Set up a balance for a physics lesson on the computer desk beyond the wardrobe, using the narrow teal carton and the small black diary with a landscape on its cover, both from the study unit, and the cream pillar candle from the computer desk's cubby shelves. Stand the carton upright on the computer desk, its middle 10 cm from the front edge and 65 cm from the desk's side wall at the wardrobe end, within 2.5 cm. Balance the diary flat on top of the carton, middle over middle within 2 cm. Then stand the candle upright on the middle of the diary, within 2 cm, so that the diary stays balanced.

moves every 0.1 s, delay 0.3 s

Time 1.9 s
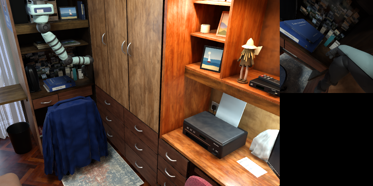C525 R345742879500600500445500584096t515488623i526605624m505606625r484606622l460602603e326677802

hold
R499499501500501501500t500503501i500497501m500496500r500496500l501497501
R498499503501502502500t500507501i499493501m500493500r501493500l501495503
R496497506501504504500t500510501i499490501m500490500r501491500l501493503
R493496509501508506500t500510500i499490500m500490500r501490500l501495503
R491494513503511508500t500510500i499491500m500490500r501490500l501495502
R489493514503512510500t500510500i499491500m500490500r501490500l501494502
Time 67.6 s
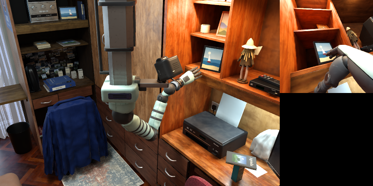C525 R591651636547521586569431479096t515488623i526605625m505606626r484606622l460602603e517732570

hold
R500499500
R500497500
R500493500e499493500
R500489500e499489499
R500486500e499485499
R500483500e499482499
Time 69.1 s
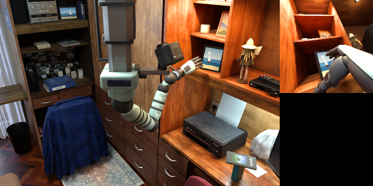C525 R591632636547521586569431479096t515488623i526605625m505606626r484606622l460602603e518714571

R500480500e499480500
R500479500e500479500
R500480500e499480500
R500479500e500480500
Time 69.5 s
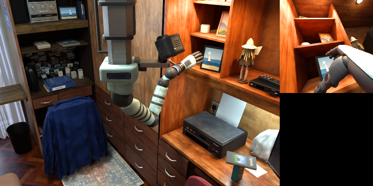C525 R591623636547521586569431479096t515488623i526605625m505606626r484606622l460602603e518705571

R500480500e500480500
R500479500e500480500
R500480500e499480500
R500479500e500480500
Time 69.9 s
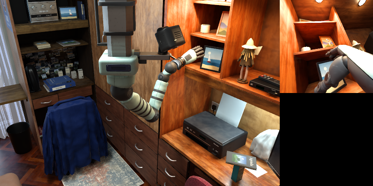C525 R591613636547521586569431479096t515488623i526605625m505606626r484606622l460602603e518696571

R500481500e499481499
R500480500e499480499
R500478500e500479500
R500478500e500479500
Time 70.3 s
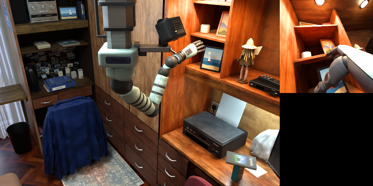C525 R591604636547521586569431479096t515488623i526605625m505606626r484606622l460602603e518686571

R500479500e500479500
R500480500e499480499
R500479500e499480500
R500479500e500479500
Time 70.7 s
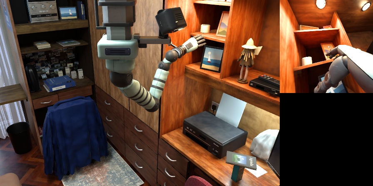C525 R591595636547521586569431479096t515488623i526605625m505606626r484606622l460602603e518677571

R500479500e500479500
R500479500e500480500
R500481500e499481499
R500484500e498483497
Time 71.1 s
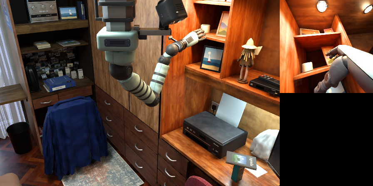C525 R591585636547521586569431479096t515488623i526605625m505606626r484606622l460602603e518667571

R500489500e497487497
R500493500e499492498
hold
R500498500
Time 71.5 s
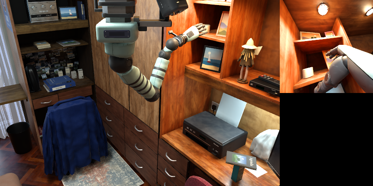C525 R591577636547521586569431479096t515488623i526605625m505606626r484606622l460602603e518659570

hold
hold
hold
hold
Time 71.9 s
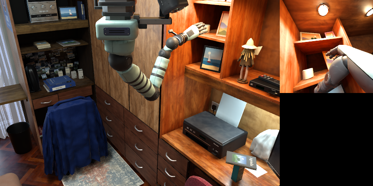C525 R591576636547521586569431479096t515488623i526605625m505606626r484606622l460602603e517657569

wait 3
Rr501487501l501497502
Rr503460494l506474506
Rr505440467l511446493
Rr503452450l511443464
Rr501478458l506467453
Rl501492469
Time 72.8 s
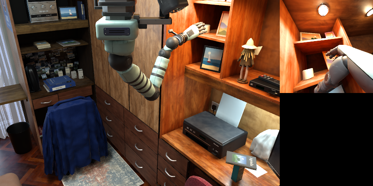C525 R591576636547521586569431479096t515488623i526605625m505606626r486587622l462592607e517657570

Rr500499493l499501488
Rr500501495l500501496
Rl500501497
hold
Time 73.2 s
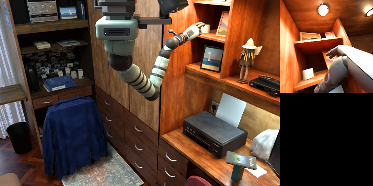C525 R591576636547521586569431479096t515487623i526605625m505606626r489539571l473537564e517657570

hold
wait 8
R501500502501500502500t500507502i500499501m500499500
R502500505502500504500t500509502i500495501m500495500
R505500509503500507500i499495501
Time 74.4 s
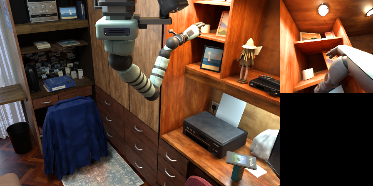C525 R591576636547521586569431479096t515487623i526605625m505606626r489540566l473538559e518657570

R508500512504500511500i499494500m500496499
R509498516505499514500m500496500
R510499519505499515500i500501500m500499500
R511499520506500516500t500506501i500499501m500497501r500500499l500500499
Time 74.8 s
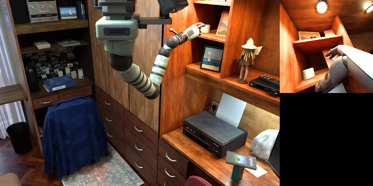C525 R592576638545522586573436477091t515496625i525601626m505602626r489540566l473538559e518655572

R511499520506500517500t500500499i500499500m500499500r500500501l500499500
R511499519506500517500t500501500i500499500m500499500r500500501
R511500519505500517500t500506501i500497500m500496500r500500498l500500499
R510500519505500516500t500498500i500500499m500499500r500500499l500501500
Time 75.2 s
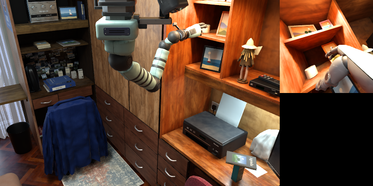C525 R596576646539523589586457474086t515498625i525598626m505599626r489540566l473538559e520646581

R510499517505500514500i500501500
R508500514504499512500i500502500r500500501l500500501
R507499511503499510500
R505500507502500506500
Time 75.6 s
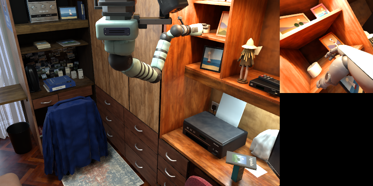C525 R601576655533524591594483471079t515501625i525595626m505596626r489540565l473538559e522634588

R502500504501500503500
R501501502501500502500
hold
hold
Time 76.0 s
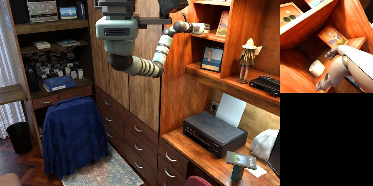C525 R603575660528523593596498471085t515497625i525597626m505597626r489540566l473538560e524627591

hold
R503500503498499500500
R508500507497497500500
R516500513495495501500
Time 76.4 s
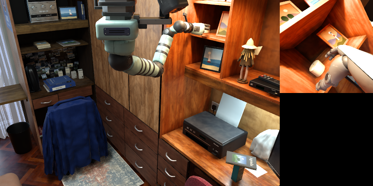C525 R604576661528523593596500471085t515497625i525597626m505597626r489540566l473538560e525627591

R522502518493493502500
R524502522492492502500
R523503521492493501500
R517502519494493501500
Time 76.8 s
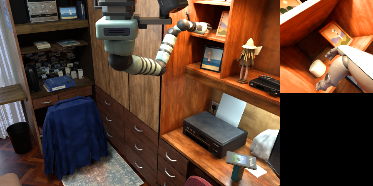C525 R609576665522529593597500477085t515497625i525597626m505597626r489540566l473538560e528624590

R512502517497493501500
R510502516498494500500
R507502516498495500500
R505501514499496500500
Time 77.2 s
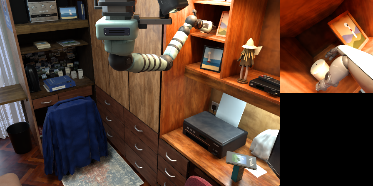C525 R617578674512539591599500487085t515497625i525597626m505597626r489540566l473538560e538615586

R503501509499497500500
R502501504
hold
hold
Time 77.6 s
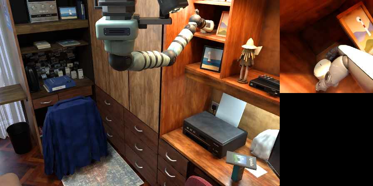C525 R620579681505542591600500494085t515497625i525597626m505597626r489540566l473538560e542607585

Rt500501500i500499500m500499500
Rt500504500i500496500m500495500
Rt500504500i500496500
Rt500504500i500496500m500495500
Rt500504500i500496500m500495500
Rt500504500i500496500m500495500
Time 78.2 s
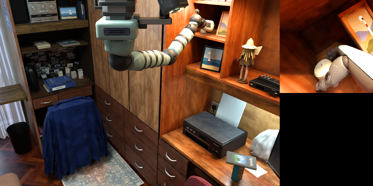C525 R620579681505542591600500495082t515498625i525595626m505595626r489540566l473538560e542605585

Rt500504500i500496500m500495500
Rt500504500i500496500m500495500
Rt500504500i500496500m500495500
Rt500499500i500496500m500495500
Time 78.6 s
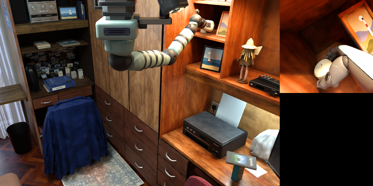C525 R620579681505542591600500495071t515503625i524590626m505588626r489540566l473538560e542606585

Ri500496500m500499500
Ri500496500
Ri500495500m500501500
Rt500504500i500498500m500497499
Rt501516499i500494499m500492498r500500498l500500498
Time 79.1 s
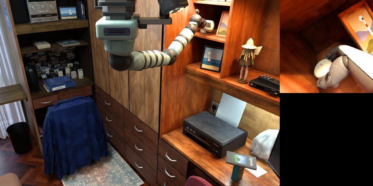C525 R620579681505542591600500495064t515504625i524583626m505583626r489540566l473538560e542606585

Rt501527497i499489498m500487497r500500497
Rt501530496i499486498m500486497r500500497l500500497
Rt502531496i499484498m500484497r500500497
Ri499483498r500500497l500500498
Rr500500497l500500498
Ri499484498r500501497l500500498
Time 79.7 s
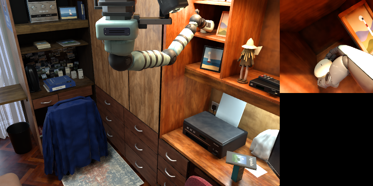C525 R620579681505542591600500495060t515507624i524582625m505582625r489540563l473538557e542606585

R500499500
R498495498r500501498l500501498
R496490495501500500500
R492489490503502500500r500501498l500501498
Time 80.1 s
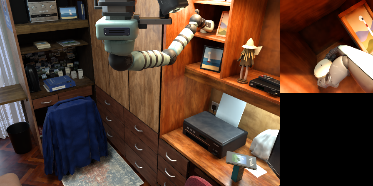C525 R620579681505542591600500495059t515507624i524581625m505581625r489540559l473538555e542605585

R487491484505505499500
R482495479508507498500
R479498476510508498500r500501499l500501499
R479500475510509499500
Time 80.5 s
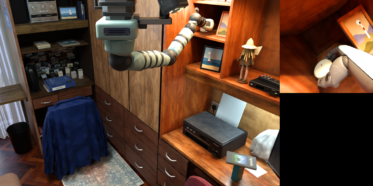C525 R618575679506540591600500493059t514507624i524581625m505581625r488542557l473539553e542607585

R478500475511509499500
R476500471510508498500
R474501466509507498500
R472501461507505498500
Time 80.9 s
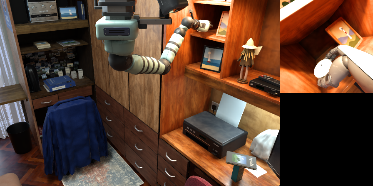C525 R610573668518527595598499482059t514507624i524581625m505581625r488543555l472540551e533623587

R472503457506503499500
R479509457504502499500
R489519458502502499500t504531496
R501529460501504500500
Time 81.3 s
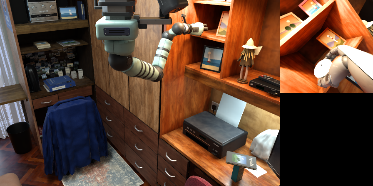C525 R599573653528513595596500472059t514507624i524581625m505581625r488543555l472540551e523634587

R510536463501505500500
R514540465500505500500
R515541466500505500500
R515539467500504500500
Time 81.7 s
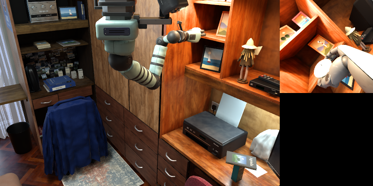C525 R594581635532509594595500468059t515506624i524581625m505581625r488543555l472540551e520646581

R515540467500504500500
R515540467501505500500
R514540467501505500500
R515539467500505500500
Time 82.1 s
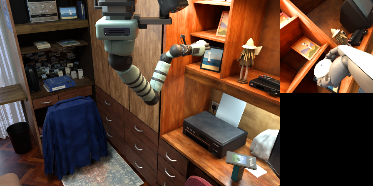C525 R600599619539509592592500461059t515506624i524581625m505581625r488543555l472540551e516663561

R516539467500505500500
R516539466499505500500
R516539466499505501500
R518538466499505501500
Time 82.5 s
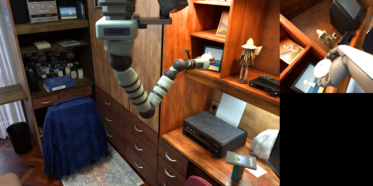C525 R607617604546509589589500454059t515506624i524581625m505581625r488543555l472540551e509673543

R519537466498505501500
R519536466497505502500
R519536466497505503500
R520535466497506503500
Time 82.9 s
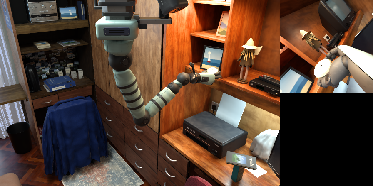C525 R615634589552510585585500448059t515506624i524581625m505581625r488543555l472540551e502678532

R520535466497506503500
R521534465496505503500
R522534465496505504500
R523533465495506504500
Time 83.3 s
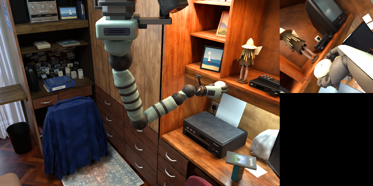C525 R623651573558516580581501441059t515506624i524581625m505581625r488543555l472540551e499679526

R523532465495506505500
R523532465495506505500
R524532465494506505500
R523533465494506505500
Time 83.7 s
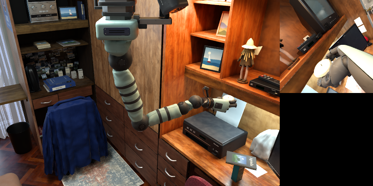C525 R633667557563524574576501435059t515506624i524581625m505581625r488543555l472540551e501679523

R523532466495506505500
R521536469495505504500
R519539473495505503500
R514544479497504503500
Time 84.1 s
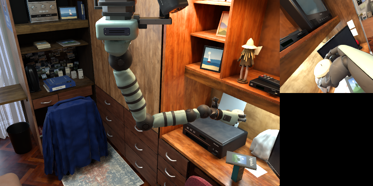C525 R644682541567535565570501428059t515506624i524581625m505581625r488543555l472540551e507677521

R510544486498503503500
R505538491
R502530497
R500521499
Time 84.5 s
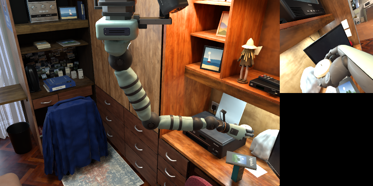C525 R652700529569542559565500424059t515506624i524581625m505581625r488543555l472540551e515674519

R500512500
R500505500
hold
hold
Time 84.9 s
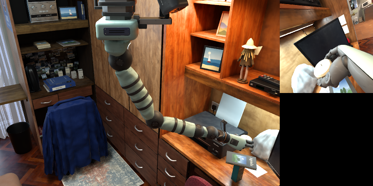C525 R653714527569544557563500423059t515506624i524581625m505581625r488543555l472540551e520672519

hold
R500502500
R500508500e500508500
R500516500e500517500
R500523500e501521500
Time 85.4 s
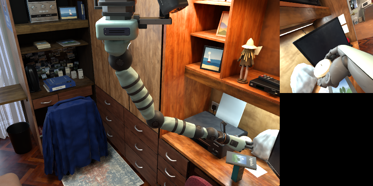C525 R653716527569544557563500423059t515506624i524581625m505581625r488543555l472540551e520672519

R500526500e502520500
R500523500e501520500
R500519500e500520500
R501518500e500520500
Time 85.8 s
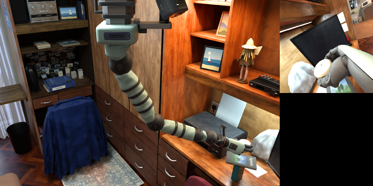C525 R653723527569544557563501423059t515506624i524581625m505581625r488543555l472540551e521678519

R500515500e498521500
R500507500e497516500
hold
hold
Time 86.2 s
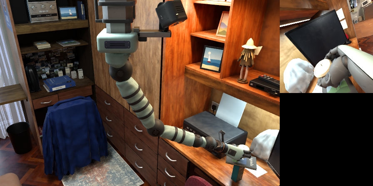C525 R653733527569544557563500423059t515506624i524581625m505581625r488543555l472540551e521686519

hold
hold
R500504499499500500500
R501508498
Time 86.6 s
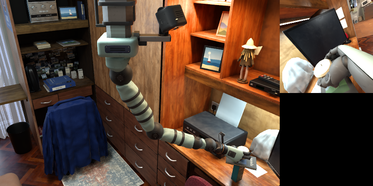C525 R653734527569544557563500423059t515506624i524581625m505581625r488543555l472540551e520691519

R501509498
R501509498
R500508499
R500506500t503524498i499489499m500489498
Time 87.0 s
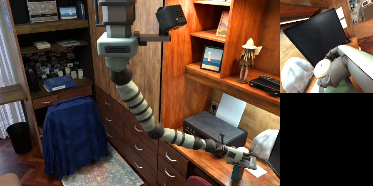C525 R653736526569545557563500423059t515506624i524581625m505581625r488543555l472540551e521690519

Rt501508500i500496500m500496500
Rt499500500i500501500m500501500
Rt499500500
Rt499500500i500501500m500501500
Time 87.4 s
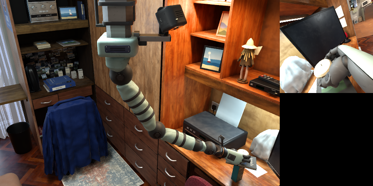C525 R654739526569544557563500423060t515506624i524581625m505581625r488543555l472540551e523689518

Rt500499500
Rt500497500i500503500m500503500
Rt500494500i501509500m500509500r500499503l500499502
Rt500492500i501511500m500512500r500497506l500499504
Rt500492500i501511500m500512500r500497507l500499504
Rt500496500m500507500r500499506l500499505
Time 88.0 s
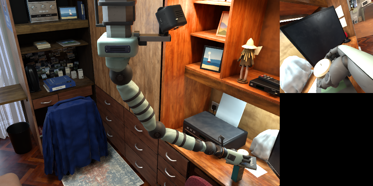C525 R653740526569545557563500423068t515502624i524585625m505585625r488543555l472540551e523689518

Rt500499500r500500504l500499504
Rt500502500r500500503l500499503
hold
Rl500500501
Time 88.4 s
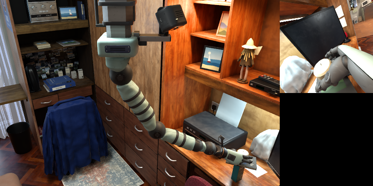C525 R653740526569545557563500423089t515494624i525598625m505598626r489540564l473538557e523689518

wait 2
R497498497
R492496493
R484493487
R479488483
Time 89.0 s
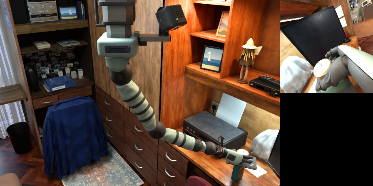C525 R653740526569545557563500423087t515496624i525598625m505598626r489540566l473538559e523689518

R476482479499502500500
R476477477499504501500
R477470478499506502500
R479464477498509503500
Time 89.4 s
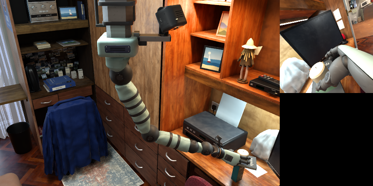C525 R646735519570545556563500422087t515496624i525598625m505598626r489540566l473538559e514693517

R481463479498510503500
R484466482498509503500
R487472485498508502500
R490478489499506502500
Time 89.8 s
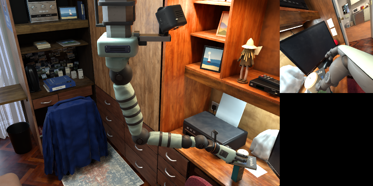C525 R636721509574549547554500416087t515496624i525598625m505598626r489540566l473538559e501698517

R494486493499504501500
R497491496499503500500
R499496498
R500499499
